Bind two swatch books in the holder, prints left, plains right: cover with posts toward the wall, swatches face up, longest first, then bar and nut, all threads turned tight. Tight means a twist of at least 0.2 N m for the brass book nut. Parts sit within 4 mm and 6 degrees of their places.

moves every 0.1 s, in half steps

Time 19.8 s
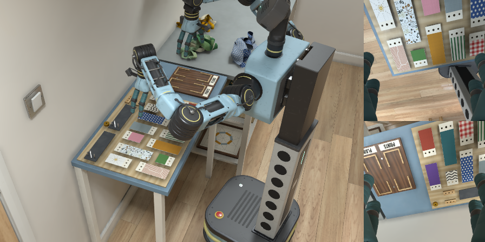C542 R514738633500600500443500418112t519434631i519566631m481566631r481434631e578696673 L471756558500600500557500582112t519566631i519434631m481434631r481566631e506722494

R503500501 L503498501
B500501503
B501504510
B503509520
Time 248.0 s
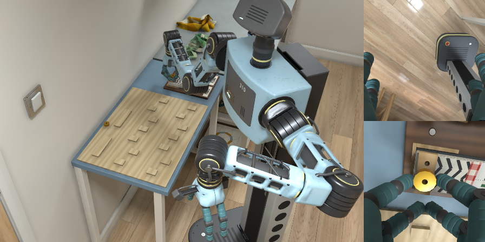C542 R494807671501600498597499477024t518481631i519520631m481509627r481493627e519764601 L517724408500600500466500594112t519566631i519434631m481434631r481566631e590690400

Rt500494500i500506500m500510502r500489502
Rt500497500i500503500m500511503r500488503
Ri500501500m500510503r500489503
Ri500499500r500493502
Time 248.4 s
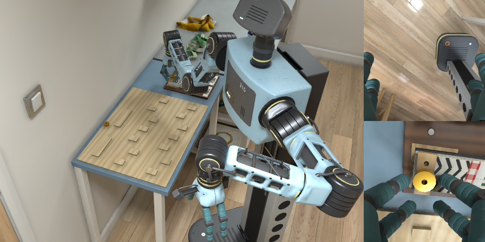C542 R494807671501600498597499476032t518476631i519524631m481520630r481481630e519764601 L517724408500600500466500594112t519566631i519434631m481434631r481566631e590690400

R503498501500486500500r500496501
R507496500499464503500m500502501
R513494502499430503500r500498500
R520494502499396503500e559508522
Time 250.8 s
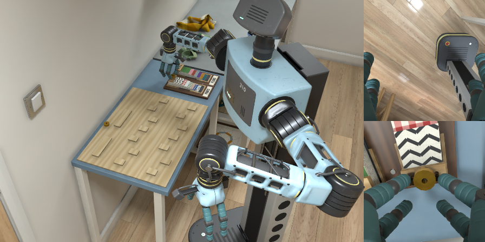C542 R491806677500600500456500410031t518477631i519523631m481523631r481477631e552743632 L517724409500600500466500594112t519566631i519434631m481434631r481566631e590690400

R497502479500352500500
R501502478500354500500
R505500481499370503500t500505500i500495500m500496500r500504500
R505498485498400501500
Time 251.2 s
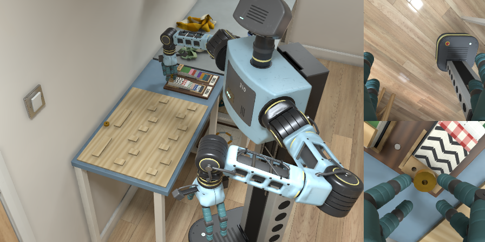C542 R491807674500600500535500406026t518479631i519521631m481522631r481478631e555739635 L517724409500600500466500594112t519566631i519434631m481434631r481566631e590690400

R506498490498436501500t500505500i500495500m500496500r500504500
R504498495500468500500i500495500m500496500r500504500
Rt500500499i500501500m500496501r500504501
Ri500501500m500496501r500504501
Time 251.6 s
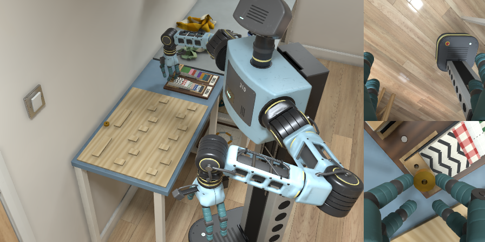C542 R491807673500600500554500416024t518481631i519520631m481517631r481483631e556737635 L517724409500600500466500594112t519566631i519434631m481434631r481566631e590690400

Rt500505499i500493498m500496499r500504499
Rt500511497i500483495m500488495r500512495
R500500500500504500500t500516494i500476490m500481490r500519490
R499500503500524500500t500517493i500475488m500482490r500518490
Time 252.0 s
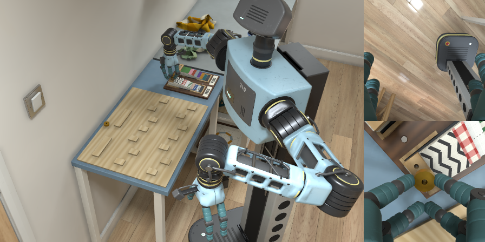C542 R491807673500600500553500415019t518483630i519518631m481506627r481494627e556737635 L517724409500600500466500594112t519566631i519434631m481434631r481566631e590690400

R497500506500552500500t500517493i500474488m500487493r500512493
R496498514500590500500m500489495r500511495
R498498517500618500500
R500498521500638500500
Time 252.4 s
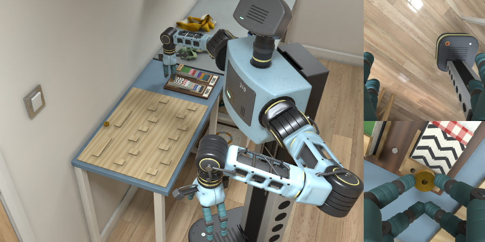C542 R491807675500600500504500400019t518483630i519518631m481506627r481494627e554739634 L517724409500600500466500594112t519566631i519434631m481434631r481566631e590690400

R505500520500646500500
R509500520500648500500
R513500518500648500500
R518498515500648500500
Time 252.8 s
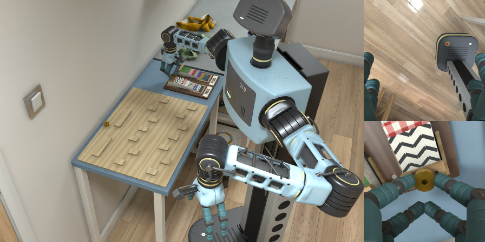C542 R492807679500600500427499432019t518483630i519518631m481506627r481494627e552744631 L517724409500600500466500594112t519566631i519434631m481434631r481566631e590690400

R520498511500648500500
R523500508500648500500
R523500503500648500500
R522500499499648498500
